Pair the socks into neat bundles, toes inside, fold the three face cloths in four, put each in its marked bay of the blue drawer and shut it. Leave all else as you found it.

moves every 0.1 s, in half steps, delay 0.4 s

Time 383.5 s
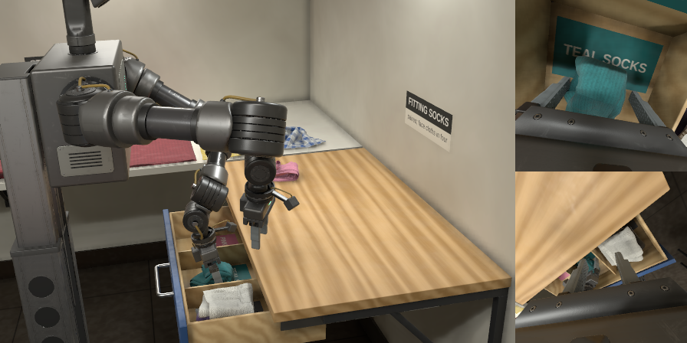C522 R496677578496598521470518407050e498584508 L465735627522597505520500402108e470636673

L500434500
L500434500e526448489
L502434500500500504500e530432485
L504434504500500506500e532420487
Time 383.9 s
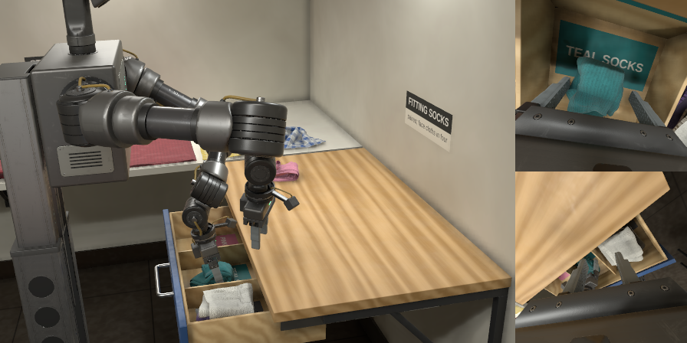C522 R496677578496598521470518407050e498584508 L465729627522597504520500402108e473632674

L504432504500500506500e530416489
L504438506500500506500e524416487
L504454504e516438492
L502472504e510464502
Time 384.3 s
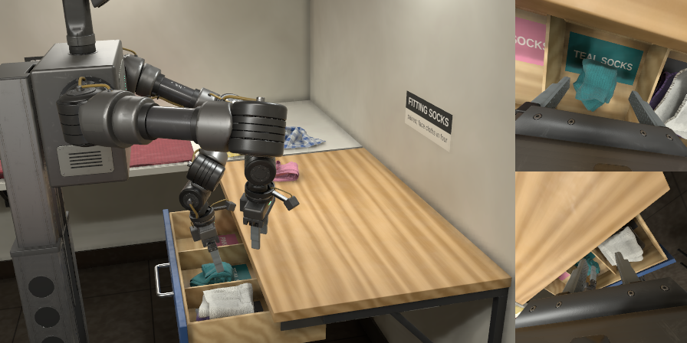C522 R496677578496598521470518407050e498584508 L465716627521598504520500402108e478619672

L500486502500500502500e504486504
hold
hold
hold
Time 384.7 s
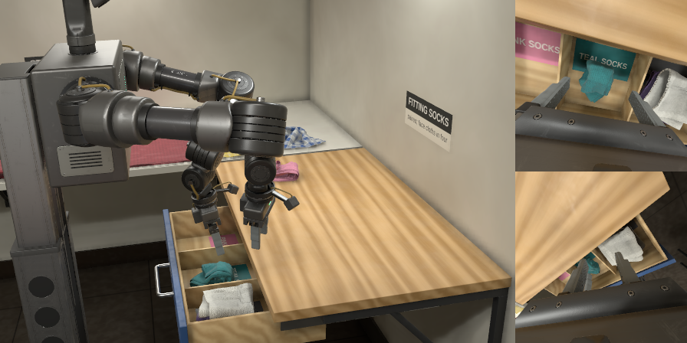C522 R496677578496598521470518407050e498584508 L466705628518598504520500402108e482606670

L504492508
L510480518
L519458535
L527442549
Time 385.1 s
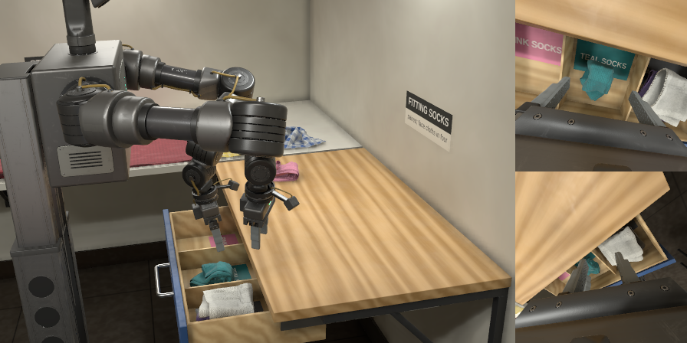C522 R496677578496598521470518407050e498584508 L466704628517598504520500402108e482606670

L532436559
L534442565
L538458573500502500500
L540474579500504500500
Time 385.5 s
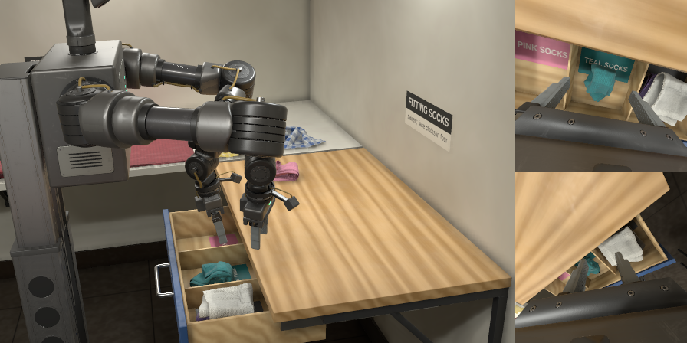C522 R496677578496598521470518407050e498584508 L470696634517598504520500402108e483598678

L542484583500506500500e475472601
L542486585500506500500
L542488587500506500500
L538490585500506500500
